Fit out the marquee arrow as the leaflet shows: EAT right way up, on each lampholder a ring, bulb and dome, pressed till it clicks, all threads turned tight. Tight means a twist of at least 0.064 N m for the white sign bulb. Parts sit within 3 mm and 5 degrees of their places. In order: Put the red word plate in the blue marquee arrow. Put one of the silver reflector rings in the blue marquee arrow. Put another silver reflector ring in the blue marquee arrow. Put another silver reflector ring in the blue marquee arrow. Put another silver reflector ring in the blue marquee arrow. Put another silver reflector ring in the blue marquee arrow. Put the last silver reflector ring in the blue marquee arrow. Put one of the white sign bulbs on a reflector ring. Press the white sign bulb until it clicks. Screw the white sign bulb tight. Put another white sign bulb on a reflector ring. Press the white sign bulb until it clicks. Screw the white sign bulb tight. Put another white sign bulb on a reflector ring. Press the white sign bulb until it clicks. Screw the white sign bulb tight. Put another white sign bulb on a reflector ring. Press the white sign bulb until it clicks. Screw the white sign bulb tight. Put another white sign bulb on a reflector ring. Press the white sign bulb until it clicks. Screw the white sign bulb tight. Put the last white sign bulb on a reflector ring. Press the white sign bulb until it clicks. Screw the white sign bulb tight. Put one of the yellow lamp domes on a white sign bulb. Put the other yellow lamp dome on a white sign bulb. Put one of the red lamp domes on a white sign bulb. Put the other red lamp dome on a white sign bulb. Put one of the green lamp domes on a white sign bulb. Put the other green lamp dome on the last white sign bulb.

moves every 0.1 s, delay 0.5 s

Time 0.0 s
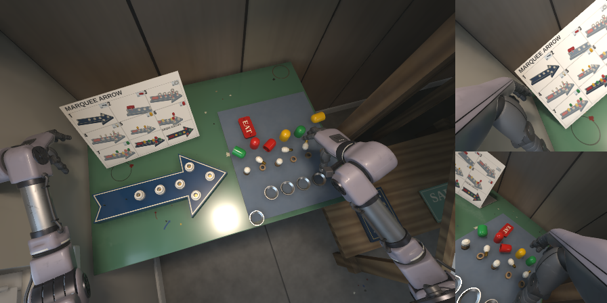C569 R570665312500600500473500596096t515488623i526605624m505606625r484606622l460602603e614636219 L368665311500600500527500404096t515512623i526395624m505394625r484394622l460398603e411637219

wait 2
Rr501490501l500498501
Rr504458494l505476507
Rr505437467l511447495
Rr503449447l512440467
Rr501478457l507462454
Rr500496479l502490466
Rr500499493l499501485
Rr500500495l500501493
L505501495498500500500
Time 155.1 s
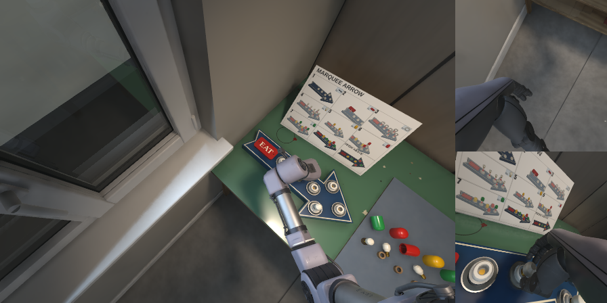C569 R576710310500600499590501543034t515522624i523571625m505571625r489540566l473538559e562652221 L464768139531561427520421443096t515512623i526395624m505394625r484394622l460398603e470641150

R500500499500449501500
R501499500500450501500
R501499500500449501500
R501499500500448501500
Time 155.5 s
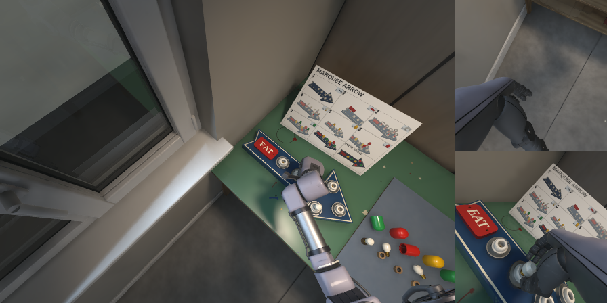C569 R576710309501600499536500593034t515522624i523571625m505571625r489540566l473538559e576651207 L464768139531561427520421443096t515512623i526395624m505394625r484394622l460398603e470641150

R500499500500448502500
R500499500499449502500
R500499501499449501500
R500499501499450501500t500501500i500499500m500499500
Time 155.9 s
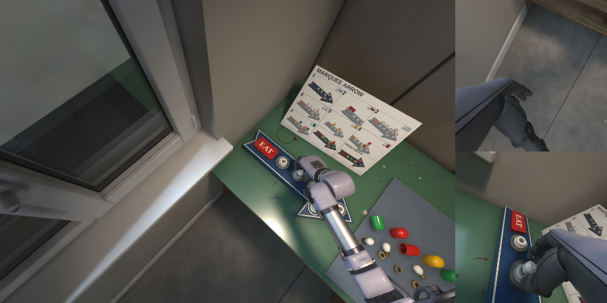C569 R576711309501600500463501593034t515522624i523571625m505571625r489540566l473538559e596646208 L464768139531561427520421443096t515512623i526395624m505394625r484394622l460398603e470641150

R500499501499447501500t500504500i500496500m500496500
R501498501499447501500t500508500i499493500m500492500
R500499501499449500500t500510500i499493500m500495500
R499499500499451500500t500504500m500495500
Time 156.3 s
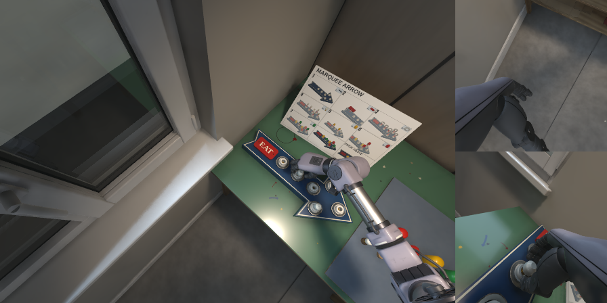C569 R576711309501600500410501543034t515522624i523571625m505571625r489540566l473538559e611639222 L464768139531561427520421443096t515512623i526395624m505394625r484394622l460398603e470641150

R499499500498482500500t500503500i500501500m500500499
R500500500498523500500t501504498i500497499m500498499r500500499
R501501498499545500500t501512496i500494498m500496498r500500497l500500498
R500500498500551500500t502516495i499490498m500492498
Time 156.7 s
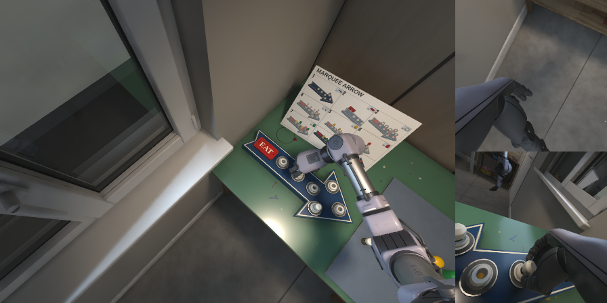C569 R577710309500600501405500468024t515527624i522566625m505566625r489540566l473538559e604641240 L464768139531561427520421443096t515512623i526395624m505394625r484394622l460398603e470641150

R499500498500551500500r500500497l500500497
R499500499500552501500i499491498r500500497
R499500499501552501500t503516495r500500497l500500498
R499500499501551500500r500500497l500500498
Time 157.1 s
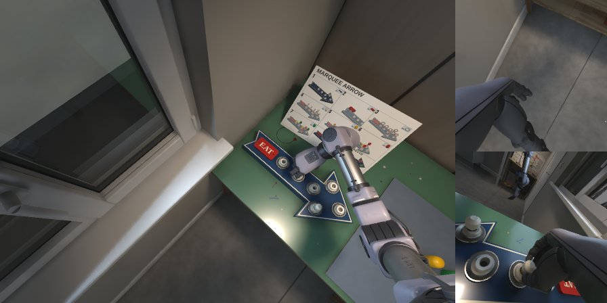C569 R576711309500600500407500464019t515530624i522566625m505564625r489540566l473538559e598642246 L464768139531561427520421443096t515512623i526395624m505394625r484394622l460398603e470641150

R498500499501552500500r500501497l500500498
R498500500501551500500
R498500500501551500500m500494497r500501498l500501498
R498500500501551499500
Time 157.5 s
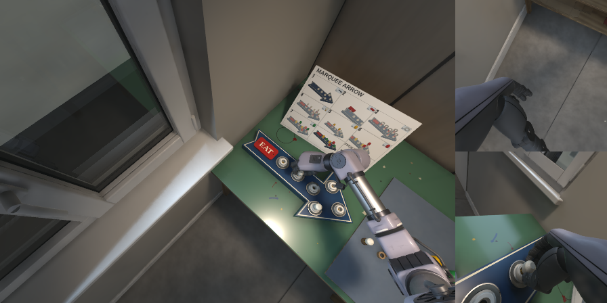C569 R576711309500600499407501537017t514531624i522564626m505562625r489540562l473538556e610639229 L464768139531561427520421443096t515512623i526395624m505394625r484394622l460398603e469641150

R498500501501551499500
R498500501501552499500r500501499l500501498
R499500501500551499500
R499500502500552499500
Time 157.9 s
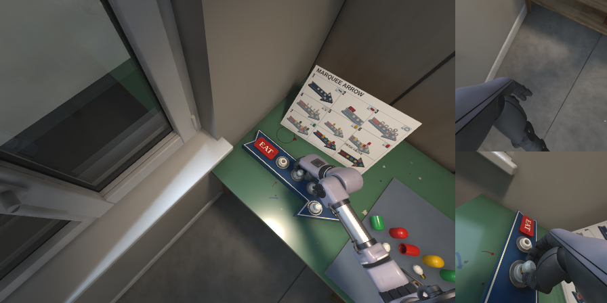C569 R576711309499600499459501591017t514531624i522564626m505562625r488541558l473538554e603643212 L464768139531561427520421443096t515512623i526395624m505394625r484394622l460398603e470641150

R499500502500552499500r500501499l500501499
R499500502500551499500
R500500502500552499500
R500500502499551499500
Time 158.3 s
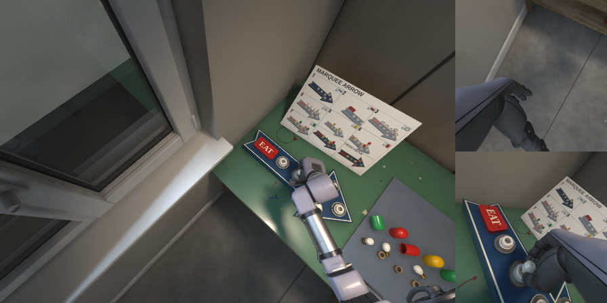C569 R576711309499600500532500595017t514531624i522564626m505562624r488541557l472539552e582649206 L464768139531561427520421443096t515512623i526395624m505394625r484394622l460398603e470641150

R500499502499551499500
R500499502499552499500t503514496i499493498m500495498
R501500502499552499500t501506498i500497499m500498499
R501499502499549500500t500499500i500501500m500500499
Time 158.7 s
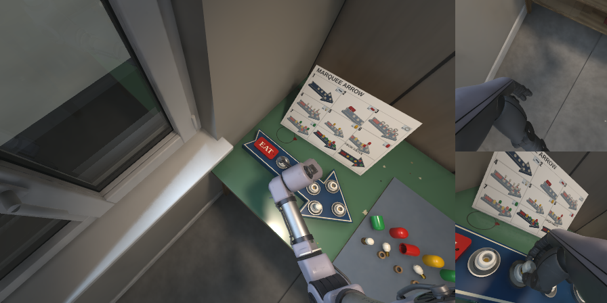C569 R576711309499600500589501546017t514531624i522564626m505562624r488543556l472540550e566652215 L464768139531561427520421443096t515512623i526395624m505394625r484394622l460398603e470641150

R501499501499533500500m500501500
R501499501499515500500t501499500i500501500
Ri500501500m500501500
Rt501498500i500502500m500502500
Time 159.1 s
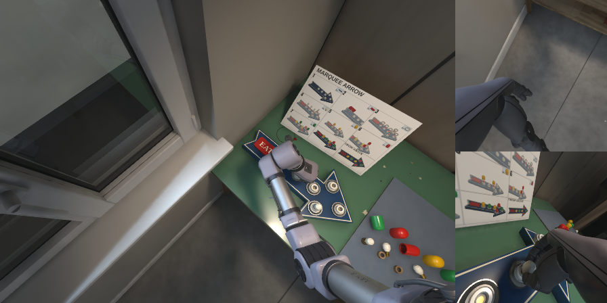C569 R576711309500600501596500472017t514531624i522564625m505562624r488543556l472540550e559652233 L464768139531561427520421443096t515512623i526395624m505394625r484394622l460398603e470641150

Rt500494500i501506500m500506500r500499502l500499502
Rt501494500m500506500r500499505l501498505
Rt500496500m500504501r500497506l501498506
R500500500500499500500m500502501r500498506l500498505
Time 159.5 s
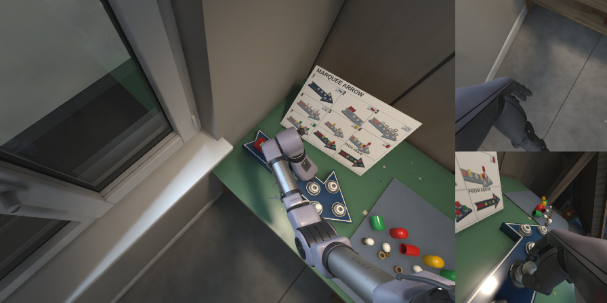C569 R576711310500600500578500437021t514528624i522565626m505564624r488543556l472540550e560649245 L464768139531561427520421443096t515512623i526395624m505394625r484394622l460398603e470641150

R499500500500483500500r500499505l500499504
R499500500500462500500r500500504
R499501498500450500500l500500502
R499501498500446500500
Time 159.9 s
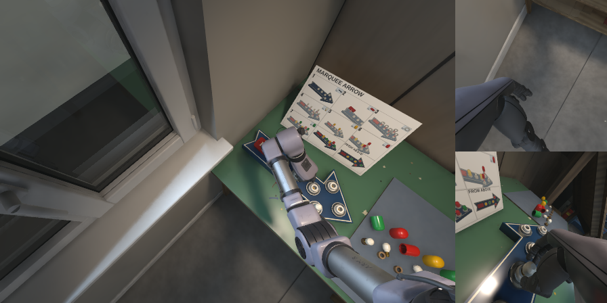C569 R576711310500600500578500437032t515523624i523571626m505570624r488541559l473539554e560649246 L464768139531561427520421443096t515512623i526395624m505394625r484394622l460398603e470641150

R499500499501447499500t501500500
R499500500501447500500
R499500499501446500500
R500500499501446500500
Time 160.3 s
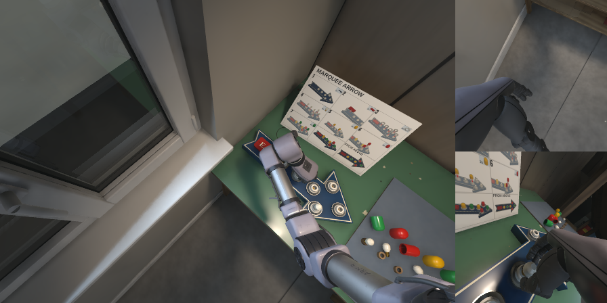C569 R576711310499600500595500469034t514522624i523571626m505571625r489540565l473537559e559650240 L464768139531561427520421443096t515512623i526395624m505394625r484394622l460398603e470641150

R500500499501448500500
R500499500501447501500
R501499499501446501500
R501499499501446501500
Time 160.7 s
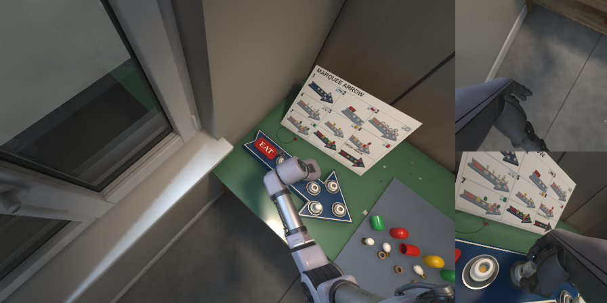C569 R576711310500600499589501546034t515522624i523571626m505571625r489540566l473537559e562652220 L464768139531561427520421443096t515512623i526395624m505394625r484394622l460398603e470641150

R500499500500448501500
R500499500500447501500
R501499500500446501500
R501499500500447502500
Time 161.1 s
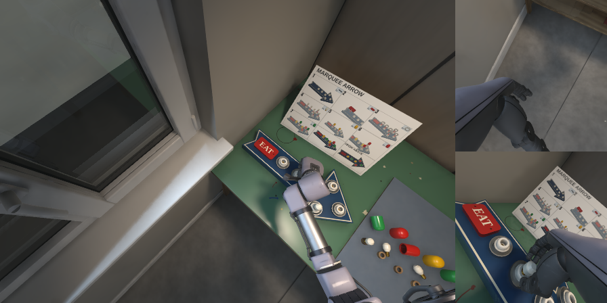C569 R575711309501600499530501595034t515522624i523571626m505571625r489540566l473537559e576650207 L464768139531561427520421443096t515512623i526395624m505394625r484394622l460398603e470641150

R500499501499448502500
R500498501499448501500
R500498501499446501500
R501499501499446502500i500498500m500499500
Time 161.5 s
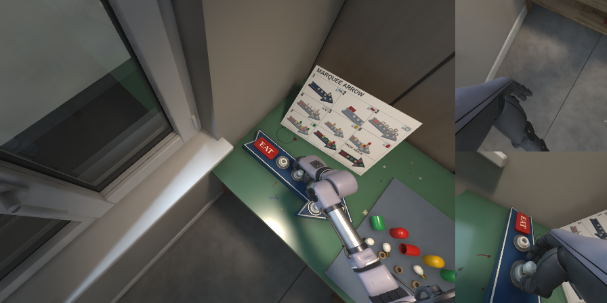C569 R576711309502600500454501589034t515522624i523571626m505571625r489540566l473537559e598645209 L464768139531561427520421443096t515512623i526395624m505394625r484394622l460398603e470641150

R500499501499448502500t500504500i500495500m500495500
R500499500499446501500t500507500i499494500m500492500
R499499501499445500500t500510500i499494500m500495500
R499499501499450500500t500503501i499494500m500495500
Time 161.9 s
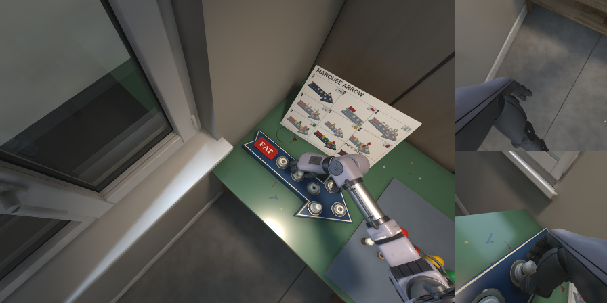C569 R576711309502600500405502531034t515522624i523571626m505571625r489540566l473537559e610640225 L464768139531561427520421443096t515512623i526395624m505394625r484394622l460398603e470641150

R499499500499483500500t500503501i500499500m500500499
R500500499499524499500t500506498i500495498m500496498r500500499
R502500499499549499500t501517494i499491497m500492497r500500497l500500498
R500500499499555500500t503522492i499487496m500489496
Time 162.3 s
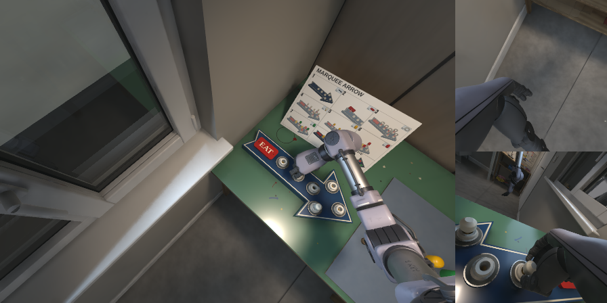C569 R577711309500600501411500454024t515527624i522566626m505565626r489540566l473537559e601642244 L464768139531561427520421443096t515512623i526395624m505394625r484394622l460398603e470641150

R499500499500555501500t504522492i499487496r500500497l500500497
R499499499501554501500r500500497
R499499499501554501500l500500498
R499500499501555501500t503521492r500500497l500500498
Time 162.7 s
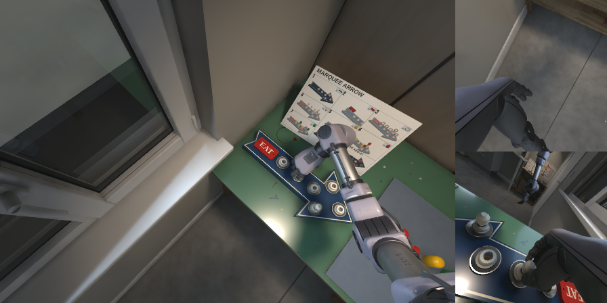C569 R576711309501600500413501452019t514530624i522565625m505563625r489540565l473537559e595643249 L464768139531561427520421443096t515512623i526395624m505394625r484394622l460398603e470641150

R499500499501556501500t503520492i499489496m500492496r500501497l500500498
R498499499501555500500t503519493l500501498
R498499500501556500500
R498499500501556499500t503520493i499488496m500491496r500501498l500501498
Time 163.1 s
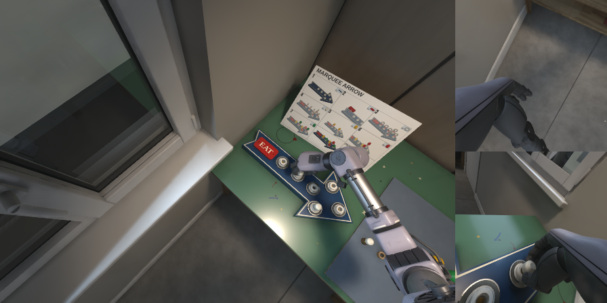C569 R576711309501600499404501530017t515531624i522564625m505562624r489540561l473537556e609640231 L464768139531561427520421443096t515512623i526395624m505394625r484394622l460398603e469641150

R498499501501555499500t504521492l500501498
R498499501501555499500
R498499501500555499500t504522492r500501499l500501499
R498499502500556499500
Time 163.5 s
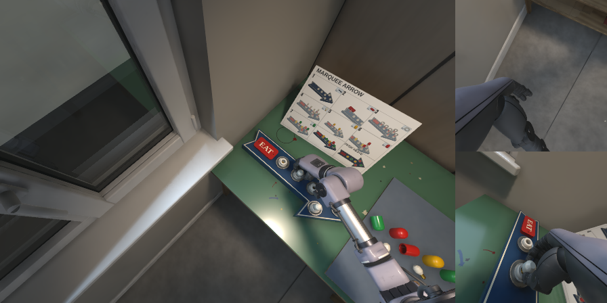C569 R576711309500600499456501590017t515531624i522564625m505562624r488541558l473538554e604643212 L464768139531561427520421443096t515512623i526395624m505394625r484394622l460398603e470641150

R499499502500555499500
R500499502500556499500
R500499502500555499500t508521493m500489496l500501499
R500498502499555499500t511520493m500490496
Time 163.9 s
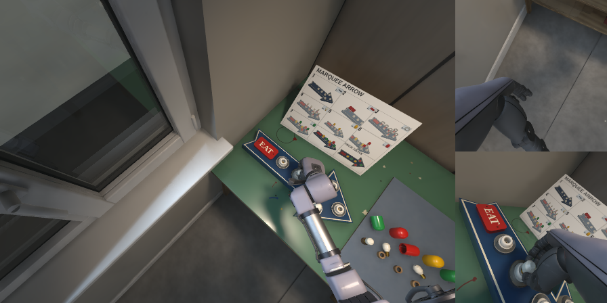C569 R576711309499600500536501593017t515531623i522564625m505562624r488542556l472539552e582649206 L464768139531561427520421443096t515512623i526395624m505394625r484394622l460398603e470641150

R499498503499556499500t513520493m500493497
R499498505500555499500t510516495i499490497m500497499
R500497507500542499500t505505499i500496499m500501501
R501496508500525499500t500497501i500501500m500504502
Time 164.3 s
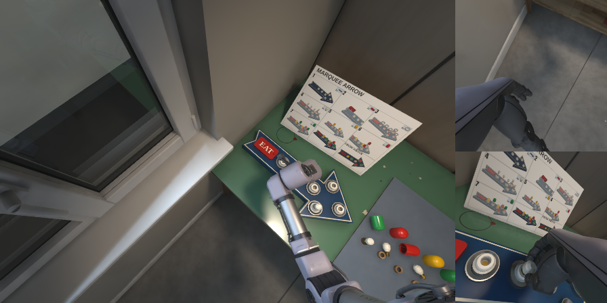C569 R576712309499600500592501539015t509532623i522563625m505562624r488543556l472540551e565652217 L464768139531561427520421443096t515512623i526395624m505394625r484394622l460398603e470641150

R502497507500512500500t500495501m500504501
Ri500501500m500504501
R501498502t501498500i500501500
R500499501t501498500i500502500m500503500
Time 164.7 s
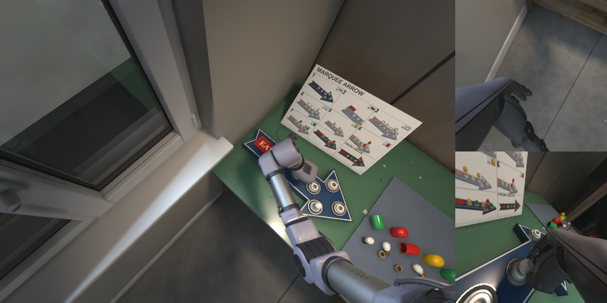C569 R576712308500600500592500462007t509536622i522563625m505555621r488543556l472541550e559651236 L464768138531561427520421443096t515512623i526395624m505394625r484394622l460398603e470641150

Rt503494500i501506500m500508500r500499502l500499502
Rt506492501m500511501r500499505l500499504
Rt505494501m500508501r500497506l500499504
R500500500500499500500t504497501m500504501r500498506l500499505
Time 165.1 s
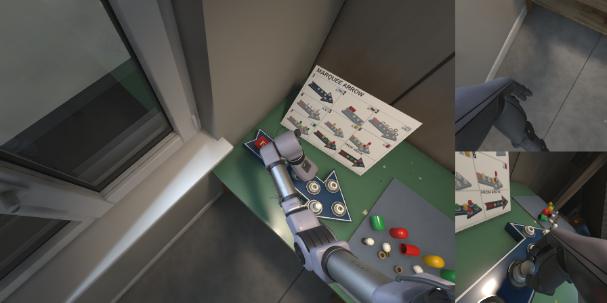C569 R576711309500600500585500448017t508530623i522565625m505560623r488543556l472541550e559650243 L464768139531561427520421443096t515512623i526395624m505394625r484394622l460398603e470641150

R499500500500482500500r500499505l500499504
R499499500500460500500l500499504
R499499498500448500500r500500502l500499503
R500498498500447500500r500500501
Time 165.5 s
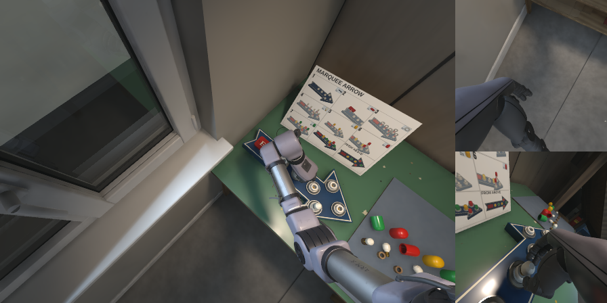C569 R576711310500600500585500448031t512524623i523570625m505569624r488541559l472540553e559650243 L464768139531561427520421443096t515512623i526395624m505394625r484394622l460398603e470641150

R502492498501464499500
R504486497
R513484491501499500500
R525487483500505501500
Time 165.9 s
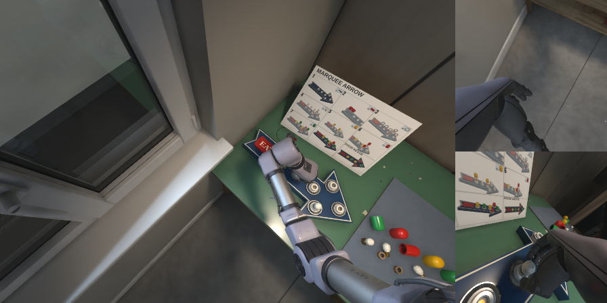C569 R576711310500600500599500484034t515522624i523571625m505571625r489540565l473538558e559651236 L464768139531561427520421443096t515512623i526395624m505394625r484394622l460398603e470641150

R536491475500508501500
R541495472500509501500
R542498471500510501500
R543498470500510501500
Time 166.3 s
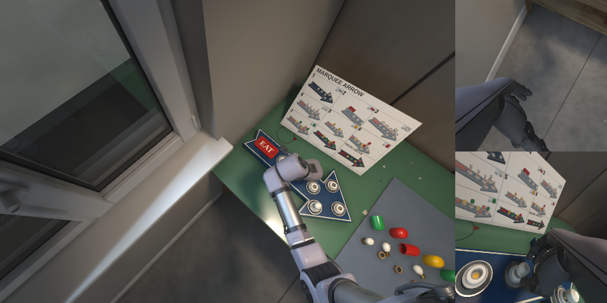C569 R577707309500600500597500525034t515522624i523571625m505571625r489540566l473538560e562652221 L464768139531561427520421443096t515512623i526395624m505394625r484394622l460398603e470641150

R544498469501510501500
R543497470501509501500
R543497470500510501500
R541498471500510501500
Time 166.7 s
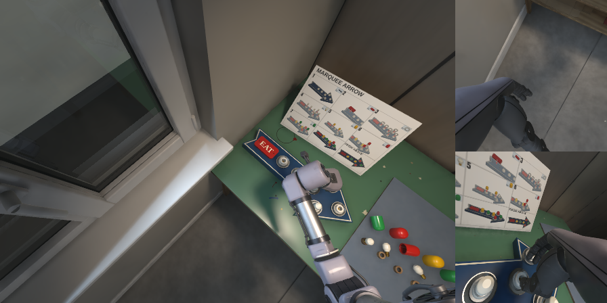C569 R593703298499600501599501514034t515522624i523571625m505571625r489540566l473538560e576651214 L464768139531561427520421443096t515512623i526395624m505394625r484394622l460398603e470641150

R537498474500508501500
R529498480500506501500
R516499489
R505499497
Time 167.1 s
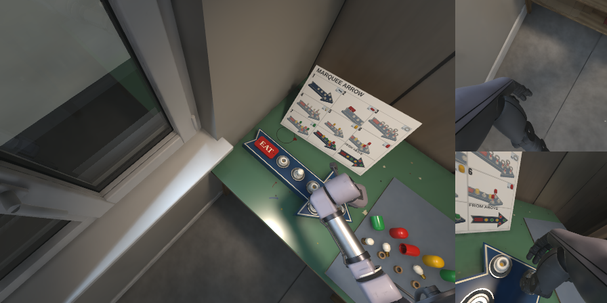C569 R611702285497600503600503499034t515522624i523571625m505571625r489540566l473538560e598644204 L464768139531561427520421443096t515512623i526395624m505394625r484394622l460398603e470641150

hold
R500500500
hold
R500500500500501500500
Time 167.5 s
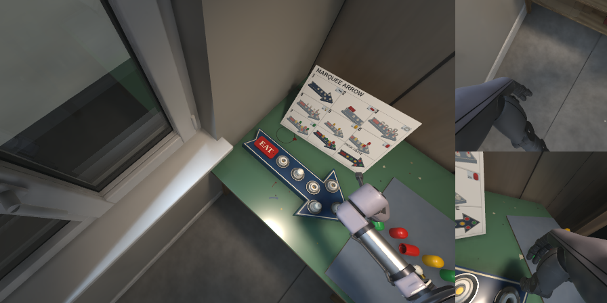C569 R626702275496600503599504488034t515522624i523571625m505571625r489540566l473538560e619630200 L465768139531561427520421443096t515512623i526395624m505394625r484394622l460398603e469641150

R500500500 B500503500
B501514500
B503529500
B505542500
B506548500
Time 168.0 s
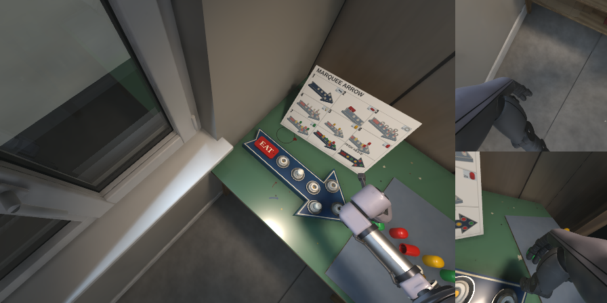C569 R626702275496600503599504488034t515522624i523571625m505571625r489540566l473538560e621628200 L464768139531561427520421443096t515512623i526395624m505394625r484394622l460398603e470641150

B505544500
B504532500
B502515500
hold
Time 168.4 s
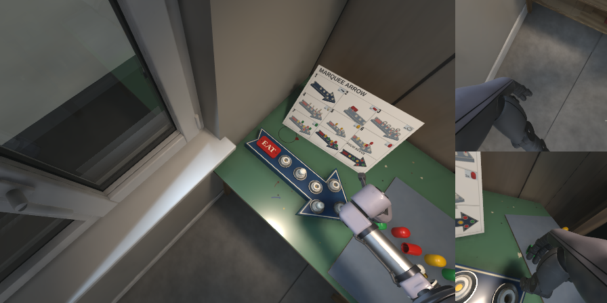C568 R619699280496600503599504488034t515522624i523571625m505571625r489540566l473538560e614626205 L459766142532561427521421443096t515512623i526395624m505394625r484394622l460398603e463639154

hold
hold
hold
hold
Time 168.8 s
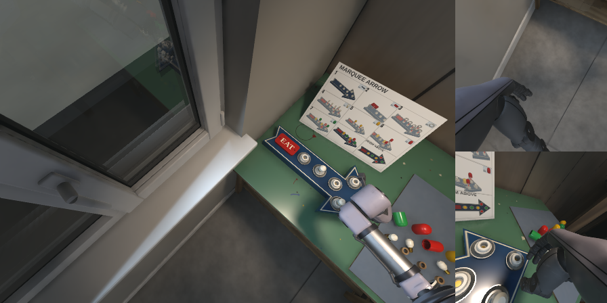C569 R621703270496600503599505484034t515522624i523571625m505571625r489540566l473538560e614629195 L455769138529561426519421442096t515512623i526395624m505394625r484394622l460398603e461642150

hold
hold
hold
R512503490500504500500t500499500i500501500m500501500
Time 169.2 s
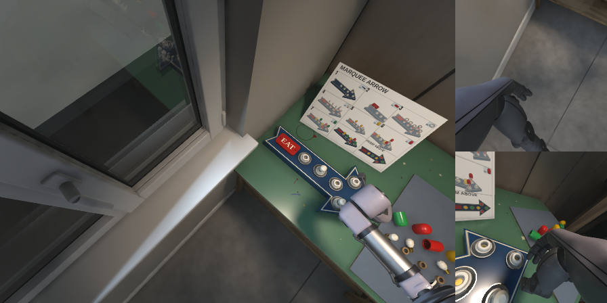C569 R625702274496600503599504486034t515522624i523571625m505571625r489540566l473538560e619628199 L462769140530561426519421442096t515512623i526395624m505394625r484394622l460398603e467642151

R525507480499508499500
R536509471499511498500
R540510468499513499500
R542510466498514499500
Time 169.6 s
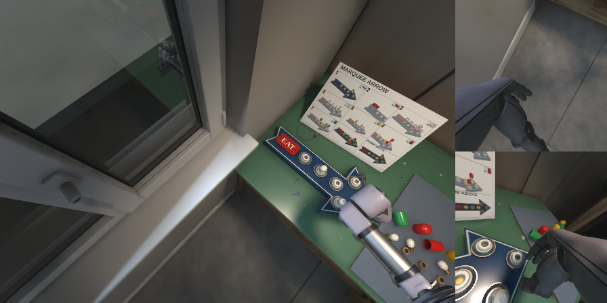C569 R625702274496600503599504486034t515522624i523571625m505571625r489540566l473538560e619628199 L461769140530561426519421442096t515512623i526395624m505394625r484394622l460398603e467642151

R542510466498513499500
R540510468499512499500
R534510472499511499500
R523508482499508499500
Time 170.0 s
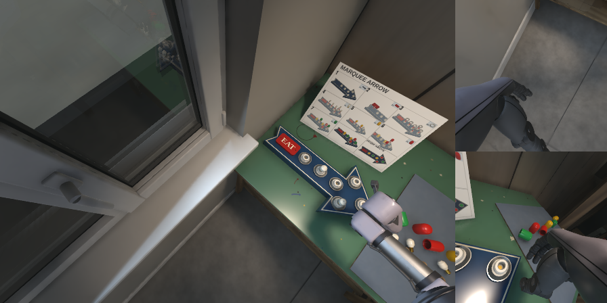C569 R636705265498600503596503474036t515521624i523572625m505572625r489540566l473538560e626621199 L461769140530561426519421442096t515512623i526395624m505394625r484394622l460398603e467642151

R512506491499504500500
R504504497
R501503499
hold
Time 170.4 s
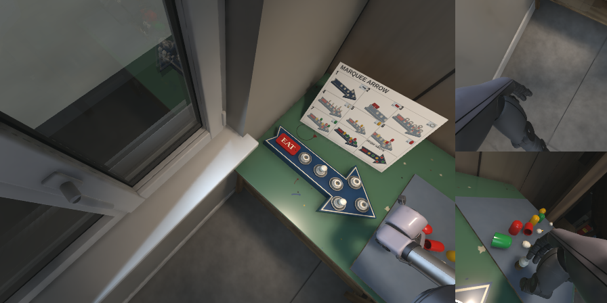C569 R654710251500600501590501456036t515521624i523572625m505572625r489540566l473538560e636607200 L462769140530561426519421442096t515512623i526395624m505394625r484394622l460398603e467642151

hold
hold
R501505502
R502511503
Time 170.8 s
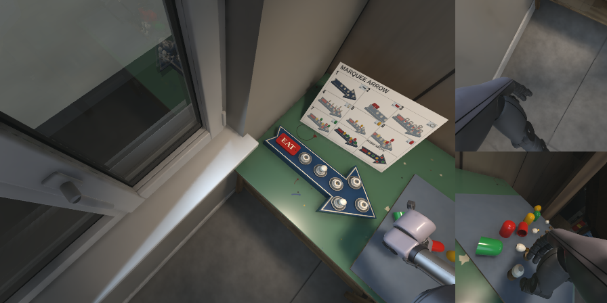C569 R659713246500600500587500451036t515521624i523572625m505572625r489540566l473538560e637606201 L461769140530561426519421442096t515512623i526395624m505394625r484394622l460398603e467642151

R502516503
R502518504t500501500i500499500m500499500
R502515503500500499500t500505500i500495500m500496500
R501509502t500508500i499492500m500492500
Rt500511500i499490500m500490500
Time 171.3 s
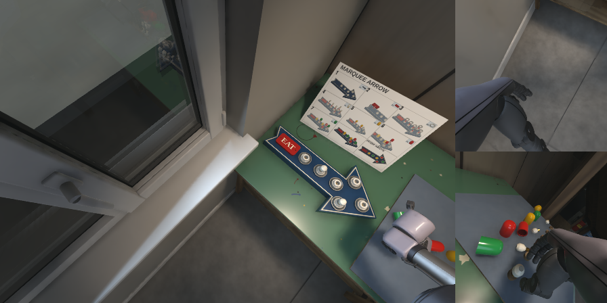C569 R659713247500600500587500451036t515521624i523572625m505572625r489540566l473538560e636608200 L462769140530561426519421442096t515512623i526395624m505394625r484394622l460398603e467642151

R500501500t501502500i500499500m500499500
Rt501508498i500497499m500498499r500501498l500500498
Rt502514496i500494498m500495498r500500497
Rt501516495i499491497m500492497r500500497l500500497
